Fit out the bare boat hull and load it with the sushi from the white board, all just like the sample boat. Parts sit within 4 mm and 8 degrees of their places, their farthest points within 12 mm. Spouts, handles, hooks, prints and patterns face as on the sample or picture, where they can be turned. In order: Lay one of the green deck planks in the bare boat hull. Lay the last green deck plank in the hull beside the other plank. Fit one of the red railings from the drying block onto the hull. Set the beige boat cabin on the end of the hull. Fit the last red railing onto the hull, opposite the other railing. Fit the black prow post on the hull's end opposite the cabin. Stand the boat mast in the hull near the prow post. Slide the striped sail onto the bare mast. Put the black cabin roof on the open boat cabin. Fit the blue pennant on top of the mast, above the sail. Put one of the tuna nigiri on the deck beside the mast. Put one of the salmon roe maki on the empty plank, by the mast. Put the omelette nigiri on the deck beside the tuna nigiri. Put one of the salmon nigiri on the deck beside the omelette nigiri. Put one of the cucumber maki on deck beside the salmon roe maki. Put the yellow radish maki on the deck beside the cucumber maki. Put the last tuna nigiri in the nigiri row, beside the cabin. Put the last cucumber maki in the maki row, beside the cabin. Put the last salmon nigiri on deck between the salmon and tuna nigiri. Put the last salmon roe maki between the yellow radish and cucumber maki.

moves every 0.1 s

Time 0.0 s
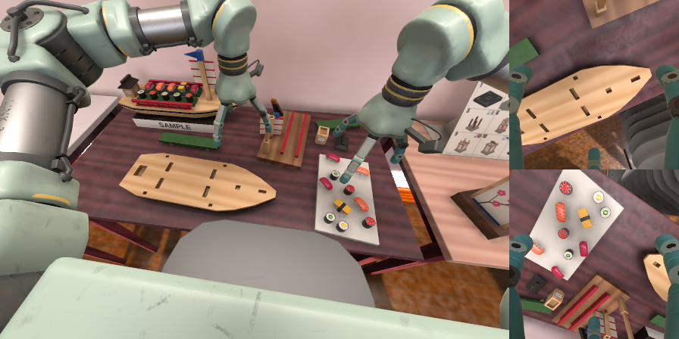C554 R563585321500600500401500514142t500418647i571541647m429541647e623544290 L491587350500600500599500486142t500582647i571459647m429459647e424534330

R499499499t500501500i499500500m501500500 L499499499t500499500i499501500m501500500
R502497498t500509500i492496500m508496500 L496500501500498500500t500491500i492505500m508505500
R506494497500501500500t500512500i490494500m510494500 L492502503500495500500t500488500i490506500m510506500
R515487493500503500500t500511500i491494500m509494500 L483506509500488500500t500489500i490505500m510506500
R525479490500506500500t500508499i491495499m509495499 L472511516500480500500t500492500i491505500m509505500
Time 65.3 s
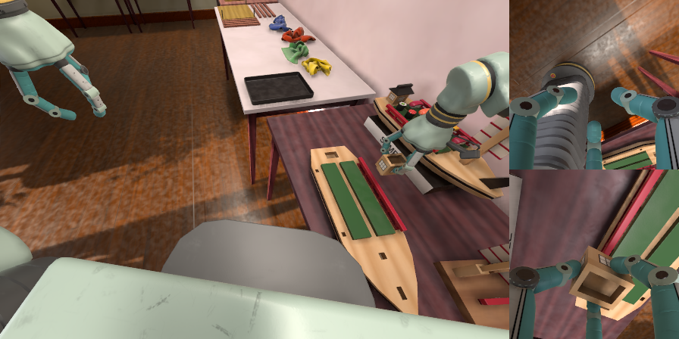C554 R605607334499600500400499491040t500475645i526514646m474515646e637553271 L417559332501600500485500599046t500531646i526485647m473485647e371532288

Ri462491479
Rt500510496
Rm537491480
hold
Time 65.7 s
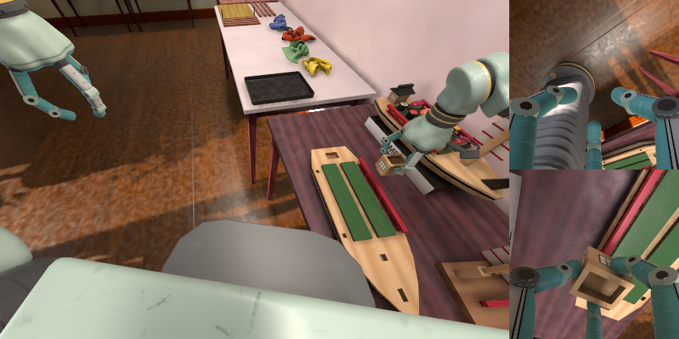C554 R605607333499600500400499491040t500475645i526514646m474515646e637553271 L416560332501600500485500599046t500531646i526485647m473485647e371532288

Rm537492480
hold
hold
R496499503t500509496i462491479
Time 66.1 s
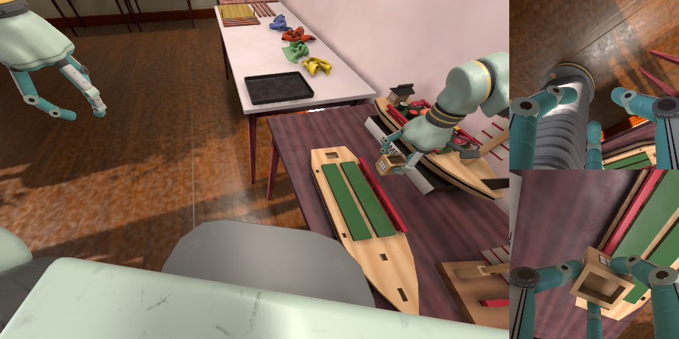C554 R605607334499600500400499491040t500475645i526514646m474515646e637553271 L417560332501600500485500599046t500531646i526485647m473485647e371532288

R491499508
R481501519500499500500
R472503530
R461507541500498501500
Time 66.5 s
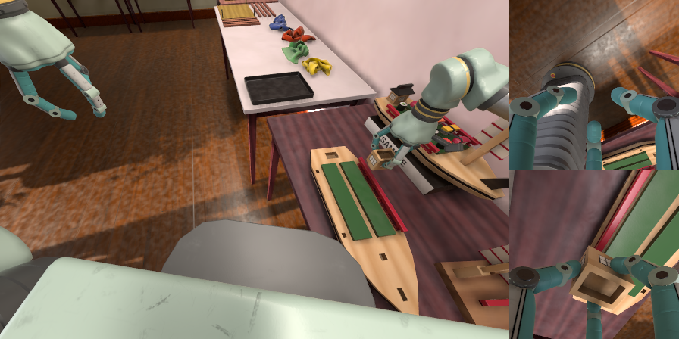C554 R598608341499600499401499490040t500475645i526514646m474515646e634553277 L416559332501600500485500599046t500531646i526485647m473485647e371532288

R454512549
R453517550500498501500
R456521546t500509497
R464522537500499501500
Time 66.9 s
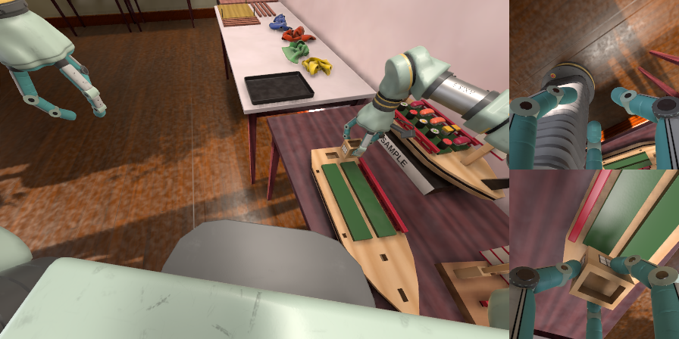C554 R585613355498600499401498488040t500475645i526514646m474515646e621556293 L417560332501600500485501599046t500531646i526485647m473485647e371532287

R472522528
R482518518
R489514511501499500500
R495508505
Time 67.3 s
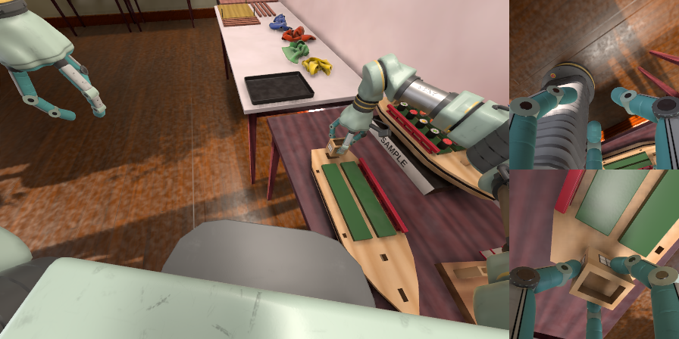C554 R577620363498600498401497487040t500475645i526514646m474515646e612560301 L417560332501600500485500599046t500531646i526485647m473485647e371532287

hold
hold
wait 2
R501500498
R501501498
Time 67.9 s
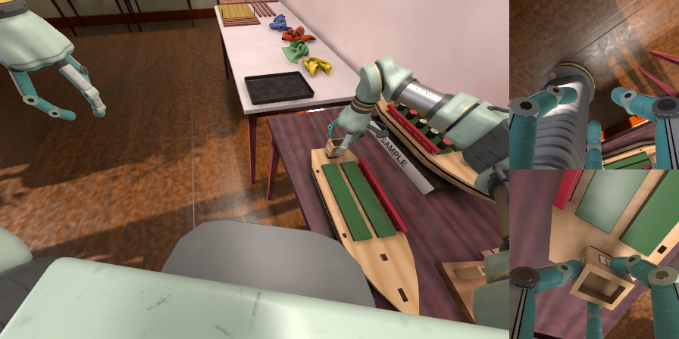C554 R577621363498600499401498487040t500475645i526514646m474515646e611561301 L417560332501600500485500599046t500531646i526485647m473485647e371532287

R501503498
R501503498
R501504498499500500500
R501504499
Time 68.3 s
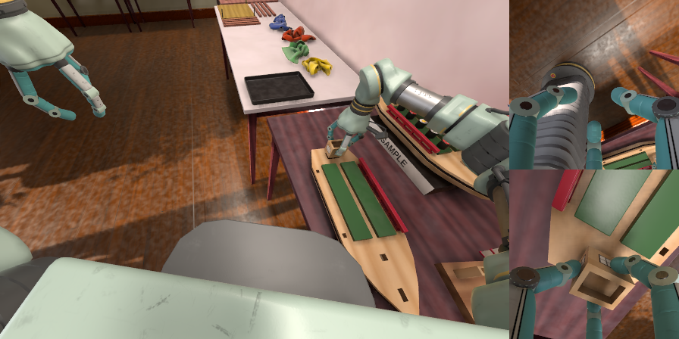C554 R577623363498600498401498487040t500475645i526514646m474515646e611562301 L417560332501600500485500599046t500531646i526485647m473485647e371532287

R501505499
R501505499
R501506498
R501505498
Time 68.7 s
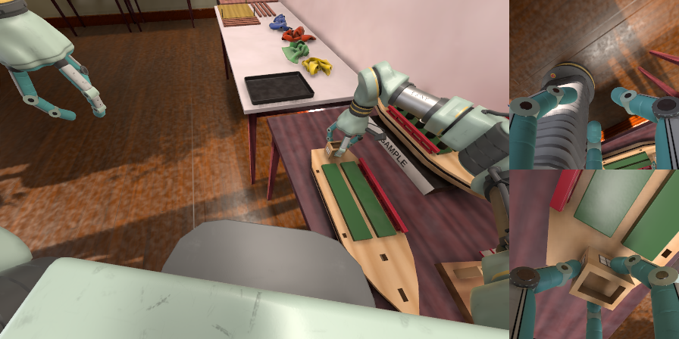C554 R577624363498600498401498487040t500475645i526514646m474515646e611563301 L417560332501600500485500599046t500531646i526485647m473485647e371532287

R501507498
R501507498
R501508498
R501509498
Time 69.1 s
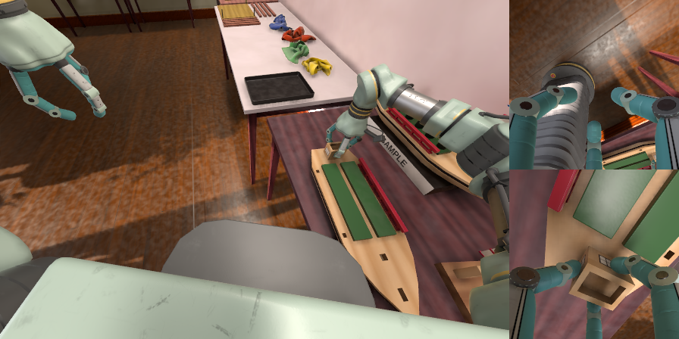C554 R577626364498600498401497487040t500475645i526514646m474515645e611564302 L417560332501600500485500599046t500531646i526485647m473485647e371532288

R501509498
R501509498
hold
hold
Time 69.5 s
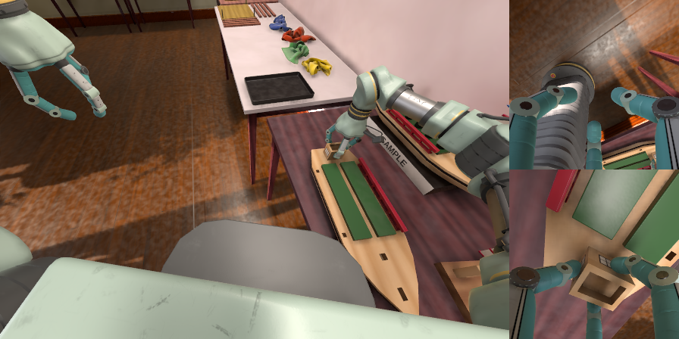C554 R577627364498600499401497487040t500475645i526514646m474515645e611564302 L417560332501600500485500599046t500531646i526485647m473485647e371532288

hold
R501503499t500504499i480493492m519493493
R501499499t500499500i499500500m500500501
R501497499t500498500i501501500m499501500
R501496498t500498500i501502500m498502500
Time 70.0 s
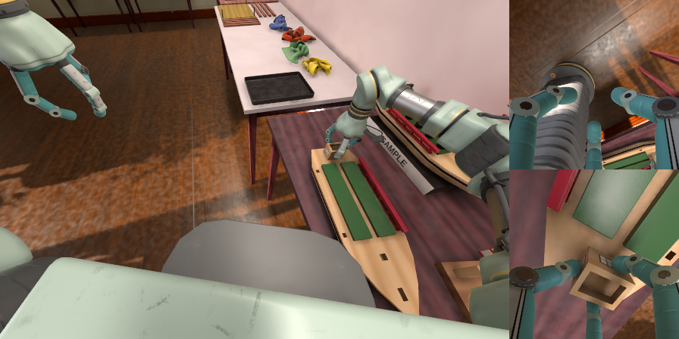C554 R577626364498600498401497487044t500474645i528515646m473515646e611564302 L417560332501600500485501599046t500531646i526485647m473485647e371532288

R500491498t500497500i502502500m498502500
R501484498t500490500i505504500m493504500
R502471497t500489501i507505500m492505501
R505462495501499500500t500491501i505503500m494503501
